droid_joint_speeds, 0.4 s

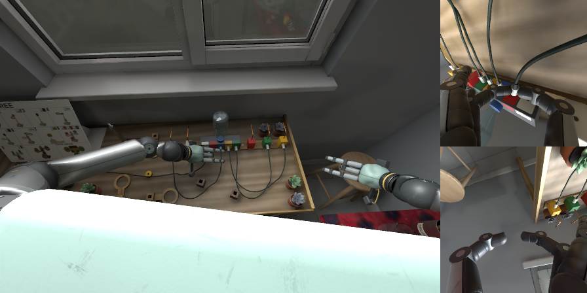R joints 68 100 -113 119 -7 -13 2, 429 -463 936, 62 12 -77, -3 99 13, 21, tips 0 -20 129, 23 102 129, 0 19 130, -23 103 129. L joints 26 50 -65 106 -27 -24 11, 464 105 820, 36 -50 -79, 15 86 -48, 7, tips 0 15 128, 23 -77 145, 0 -9 131, -23 -77 145. Torso joints 847. Base. Camera 118 7 1555, 48 6 -87, 12 -99 0

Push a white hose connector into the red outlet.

[0.00, 0.00, 0.00, 0.00, 0.00, 0.00, 0.00, 0.83, 0.000, 0.000, 0.000, 0.000, 0.000, 0.000, 0.000, 0.000, 0.000, 0.000, 0.000, 0.000, -0.21, -0.24, 0.02, -0.05, 0.48, -0.42, 0.15, 1.00, 0.000, -0.003, -0.002, 0.000, 0.000, 0.000, 0.000, 0.006, -0.006, 0.000, 0.000, 0.000, 0.000, 0.000, 0.000, 0.000]
